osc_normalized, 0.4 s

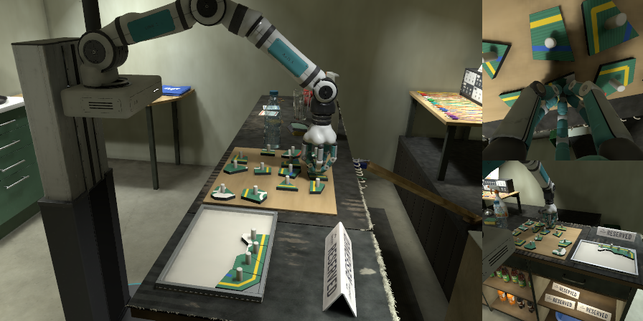R 732 5 42, 0 0 -100, 95 31 0, 15, tips 0 -15 146, 15 -5 146, 9 13 147, -10 13 147, -16 -5 146. Base. Camera 614 -1094 505, -11 92 -38, 99 12 0

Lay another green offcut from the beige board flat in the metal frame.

[0.000, 0.001, -0.025, 0.000, 0.000, 0.000, 1.00, 0.000, -0.001, 0.003, -0.033, 0.015, 0.002, -0.004, -0.016, -0.002, 0.005, -0.002, 0.003, 0.040, 0.007, 0.002, 0.000, 0.000, 0.000]
